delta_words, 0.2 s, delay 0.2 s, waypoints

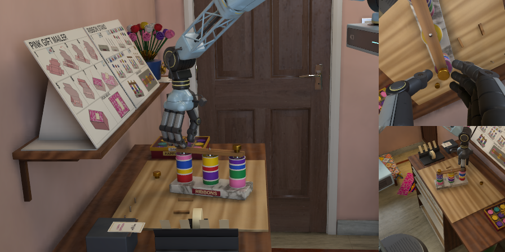R -41 488 1722, 0 100 0, -67 0 -74, 43, tips 0 -34 176, 30 31 177, 0 32 178, -30 31 178. Camera 680, -1 25 97, 100 4 0

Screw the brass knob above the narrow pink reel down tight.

R left 2 ccw 40 close 1t500500500m500500500r500500499
